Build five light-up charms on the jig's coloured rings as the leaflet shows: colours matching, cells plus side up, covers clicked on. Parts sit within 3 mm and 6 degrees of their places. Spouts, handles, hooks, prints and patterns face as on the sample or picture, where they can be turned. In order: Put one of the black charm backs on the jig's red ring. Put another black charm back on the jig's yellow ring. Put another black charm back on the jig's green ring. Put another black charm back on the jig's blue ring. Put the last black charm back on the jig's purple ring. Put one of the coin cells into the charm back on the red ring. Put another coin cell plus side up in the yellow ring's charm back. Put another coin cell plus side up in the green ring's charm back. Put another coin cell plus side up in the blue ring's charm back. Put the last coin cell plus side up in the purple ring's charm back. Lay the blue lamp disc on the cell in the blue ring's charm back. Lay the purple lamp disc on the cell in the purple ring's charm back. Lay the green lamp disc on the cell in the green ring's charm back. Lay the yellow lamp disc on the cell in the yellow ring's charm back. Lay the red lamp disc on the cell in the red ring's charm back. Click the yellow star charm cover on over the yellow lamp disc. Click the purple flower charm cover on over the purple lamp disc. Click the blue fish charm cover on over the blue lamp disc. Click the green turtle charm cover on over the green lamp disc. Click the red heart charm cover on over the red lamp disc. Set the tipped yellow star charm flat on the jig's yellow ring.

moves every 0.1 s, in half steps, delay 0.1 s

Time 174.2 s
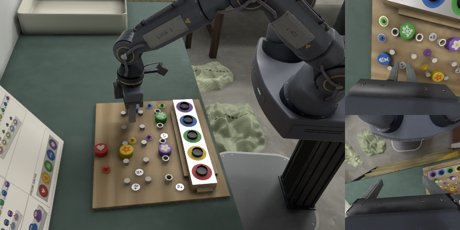C542 R548596491500600500499500400110e602525546 L481661420500600500530500404020e543554408

L553492450500424500500
L559498446500416500500
L559498446500416500500
L559500446500416500500
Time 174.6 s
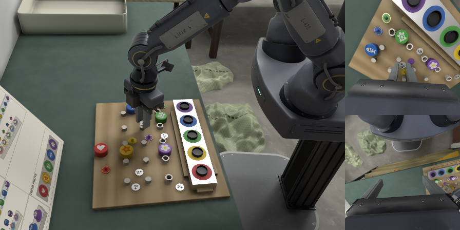C542 R548596491500600500499500400110e602525546 L491658410500600500572500431020e549546407

L559500446500416500500
L557498445500416500500
L557498445500416500500
L558496448500418500500
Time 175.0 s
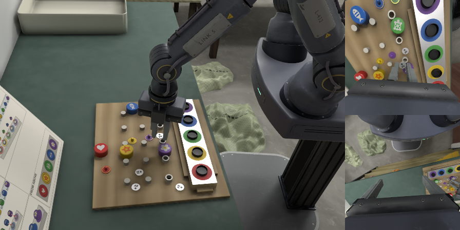C542 R548596491500600500499500400110e602525546 L504659399500600500599500486020e555541406

L558496448500418500500
L559496446500416500500
L557496445500416500500
L556496447500418500500
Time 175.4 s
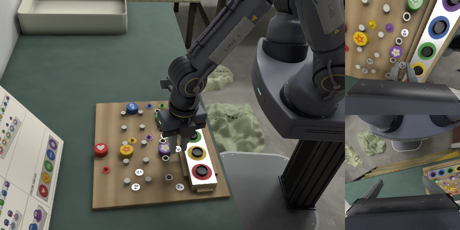C542 R548596491500600500499500400110e602525546 L516658387500600500589500546020e560537405

L556496447500418500500
L548496456500432500500e514492487
L538496467500448500500
L522504483500472500500
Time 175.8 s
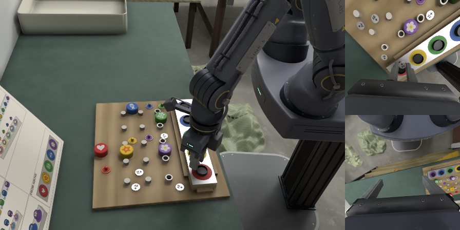C542 R548596491500600500499500400110e602525546 L527658377499600500549500587020e564535404

L507510495
L502508501
L502502501
hold
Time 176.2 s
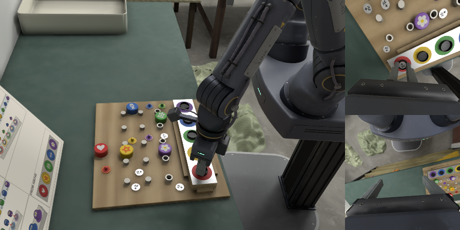C542 R548596491500600500499500400110e602525546 L529659374499600500538500593020e563535402

hold
L503496502
L504496500
hold
hold
